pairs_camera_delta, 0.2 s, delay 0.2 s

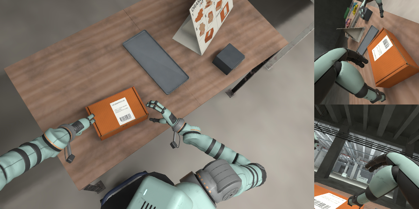R -29 33 1065, -90 -17 41, -13 -78 -61, 69, tips 13 -2 105, 17 80 105, 3 80 105. L -284 86 977, -21 11 97, -74 64 -23, 70, tips 13 2 104, 18 -80 105, 3 -81 105. Base. Camera 1179, 12 -34 -93

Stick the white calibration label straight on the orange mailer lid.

R: position x=+0 y=-1 z=+1 rotation rx=+0.0 ry=-0.1 rz=+0.1 thumb thumb_x=+0 thumb_y=+0 thumb_z=+0 index index_x=+0 index_y=+0 index_z=+0 middle middle_x=+0 middle_y=+0 middle_z=+0 | L: position x=-1 y=-1 z=+1 rotation rx=-0.4 ry=-0.2 rz=+0.0 grip=+1 thumb thumb_x=+0 thumb_y=+0 thumb_z=+0 index index_x=+0 index_y=+0 index_z=+0 middle middle_x=+0 middle_y=+0 middle_z=+0 | base forward=+0 left=+0 turn_left=+0.0
